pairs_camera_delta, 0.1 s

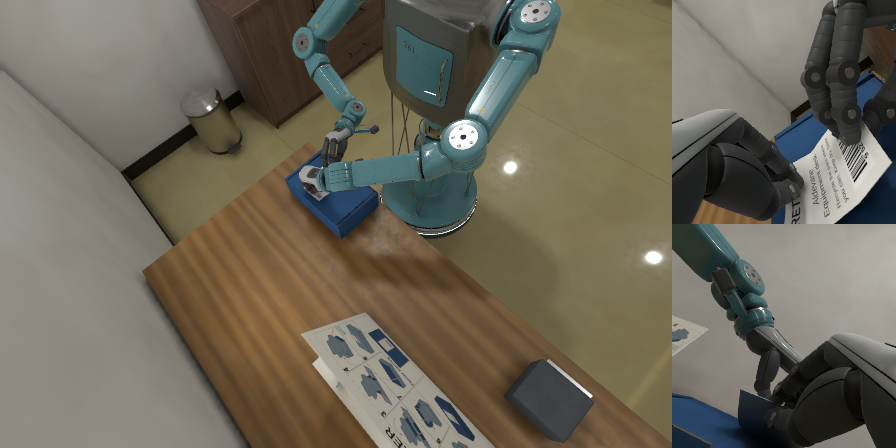R -11 -167 1057, -14 99 4, -52 -4 -85, 0, tips 16 41 123, 21 52 125, 4 52 124. L -65 -105 1056, -1 38 93, 85 50 -19, 0, tips 15 -46 122, 21 -50 125, 6 -47 123. Base. Camera 960, -14 -46 -88

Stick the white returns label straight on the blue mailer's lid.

R: position x=+0 y=+0 z=+0 rotation rx=+0.0 ry=+0.1 rz=-0.1 thumb thumb_x=+1 thumb_y=+7 thumb_z=-2 index index_x=+0 index_y=-5 index_z=-2 middle middle_x=+0 middle_y=-4 middle_z=-2 | L: position x=+3 y=+4 z=+8 rotation rx=+0.0 ry=+0.4 rz=-0.1 thumb thumb_x=+5 thumb_y=-30 thumb_z=-18 index index_x=-2 index_y=+24 index_z=-14 middle middle_x=-1 middle_y=+9 middle_z=-5
